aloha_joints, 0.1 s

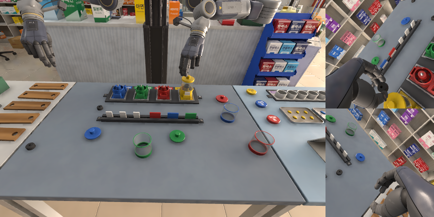R joints 98 97 -90 107 105 -51 -14, 414 -387 203, 0 0 -100, 94 33 0, 27, tips 15 26 125, 24 68 126, 6 67 125, -10 40 66, -21 39 60. L joints 64 84 -95 132 55 -65 50, 386 140 154, 0 0 -100, -91 41 0, 17, tips 15 -31 124, 24 -63 125, 7 -63 125, -10 -42 56, -21 -41 51. Torso joints 566. Base. Camera 982 36 445, -77 1 -64, 0 100 2
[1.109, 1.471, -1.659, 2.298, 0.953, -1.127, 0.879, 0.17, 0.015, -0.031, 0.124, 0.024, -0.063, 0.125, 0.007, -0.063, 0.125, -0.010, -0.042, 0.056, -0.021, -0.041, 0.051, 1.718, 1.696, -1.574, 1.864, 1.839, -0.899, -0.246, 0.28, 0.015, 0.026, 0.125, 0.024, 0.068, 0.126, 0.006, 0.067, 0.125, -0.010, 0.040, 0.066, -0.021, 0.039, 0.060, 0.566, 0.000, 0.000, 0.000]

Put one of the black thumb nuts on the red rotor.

[0.883, 1.432, -1.652, 2.318, 0.811, -1.368, 1.231, 0.02, 0.017, -0.051, 0.117, 0.022, -0.053, 0.122, 0.006, -0.054, 0.121, -0.010, -0.043, 0.056, -0.021, -0.041, 0.051, 1.719, 1.695, -1.574, 1.864, 1.840, -0.899, -0.247, 0.28, 0.015, 0.026, 0.125, 0.024, 0.069, 0.126, 0.006, 0.068, 0.126, -0.010, 0.040, 0.066, -0.021, 0.039, 0.059, 0.566, 0.000, 0.000, 0.000]
